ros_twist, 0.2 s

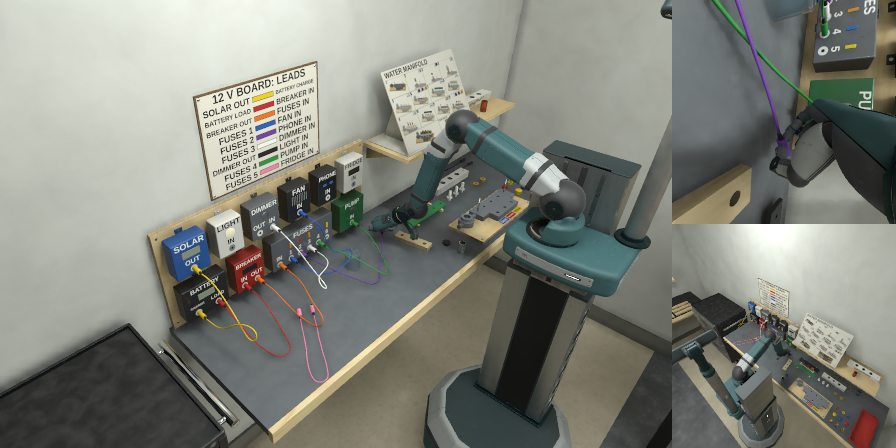R 47 -598 867, -49 -39 -78, 67 -74 -6, 2, tips 18 34 106, 18 59 108, 6 44 63. Base. Camera 1275 307 1951, -60 -56 -57, -68 73 0

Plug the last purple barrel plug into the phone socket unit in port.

twist: {linear: {x: 0.013, y: 0.013, z: 0.024}, angular: {x: 0.03, y: 0.06, z: 0.07}}
gripper: {position: 0.000}
thumb: {thumb_x: 0.000, thumb_y: 0.000, thumb_z: 0.000}
index: {index_x: 0.000, index_y: 0.000, index_z: 0.000}
middle: {middle_x: 0.000, middle_y: 0.000, middle_z: 0.000}
cmd_vel: {linear: {x: 0.000, y: 0.000}, angular: {z: 0.00}}
